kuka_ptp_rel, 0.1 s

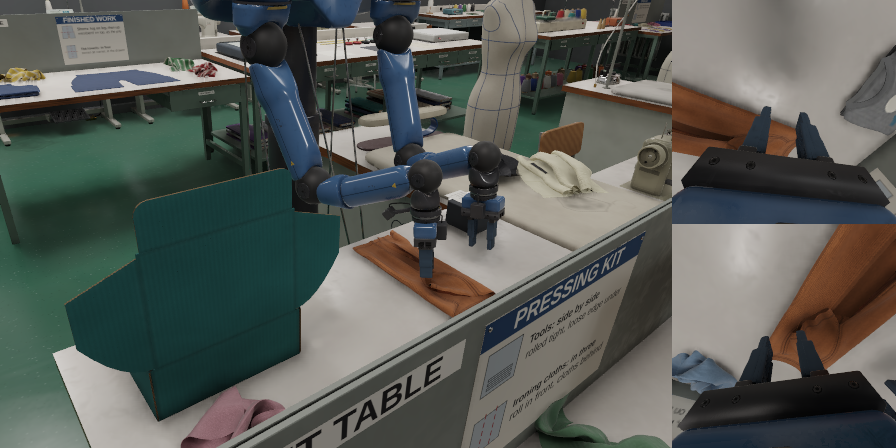R joints -18 20 96 -2 -106 -22, 553 -71 83, 16 1 -99, -62 78 -9, 35. L joints -11 18 99 -2 -108 -62, 555 128 90, 16 0 -99, 94 31 15, 37. Torso joints 667. Base. Camera 1221 -876 724, -70 55 -46, 61 79 3

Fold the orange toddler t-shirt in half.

R: PTP_REL {A1 0.38, A2 1.18, A3 -2.06, A4 0.29, A5 0.35, A6 -4.08}
R: GRIP(36.0)
L: PTP_REL {A1 -0.37, A2 1.18, A3 -2.15, A4 -0.04, A5 0.48, A6 -0.71}
L: GRIP(38.6)
